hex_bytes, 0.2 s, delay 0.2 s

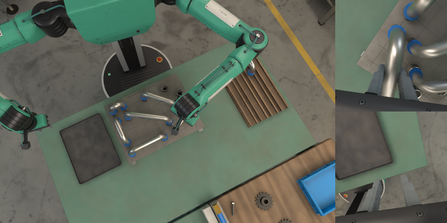R -543 1044 183, -1 100 1, -95 0 -30, 35. L 61 1050 225, 0 100 0, -80 0 61, 24. Base. Camera 2081, -1 97 24, 100 1 0

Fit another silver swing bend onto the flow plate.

800800800800800800AE17FF80B87A800800800FC9800800800
